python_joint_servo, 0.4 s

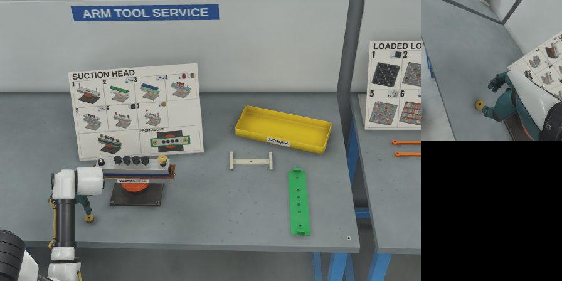R joints 11 6 115 26 -93 -25, 457 -193 67, 0 1 -100, 82 57 0, 43, tips 15 18 124, 24 76 126, 6 76 125, -10 40 65, -21 39 59. Torso joints 404. Base. Camera -596 -681 1379, 71 6 -70, 4 -100 -5
arm.servo_j([0.190, 0.102, 2.011, 0.447, -1.617, -0.436])
arm.gripper.move(0.043)
arm.move_thumb(0.015, 0.018, 0.124)
arm.move_index(0.024, 0.076, 0.126)
arm.move_middle(0.006, 0.076, 0.125)
arm.move_ring(-0.010, 0.040, 0.065)
arm.move_little(-0.021, 0.039, 0.059)
torso.move(0.404)
base.move(0.000, 0.000, 0.000)

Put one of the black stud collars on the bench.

arm.servo_j([0.422, -0.084, 1.899, 0.071, -1.691, -0.213])
arm.move_thumb(0.015, 0.017, 0.124)
arm.move_index(0.024, 0.077, 0.125)
arm.move_middle(0.007, 0.076, 0.125)
arm.move_ring(-0.010, 0.041, 0.065)
